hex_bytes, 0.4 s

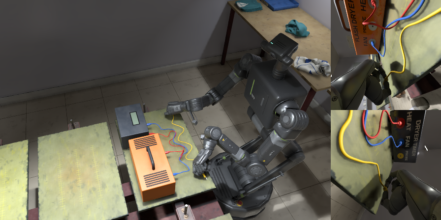R 42 1265 1178, -20 71 68, -96 0 -29, 1, tips 17 35 106, 21 58 108, 6 45 63, -10 42 56, -22 42 51. L 206 1263 727, 29 71 -64, 91 0 41, 2, tips 18 -35 106, 19 -58 108, 7 -45 63, -10 -42 56, -22 -42 51. Base. Camera 1286, 1 73 68, 100 -1 0

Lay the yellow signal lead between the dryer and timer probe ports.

70C9316B75D98065B0FFF7FF7B58267F383382780080A7EB80080080080080080079F70662FA62825A90FFF8018268197F67E780D8008008008047EF7FC800800800800800800
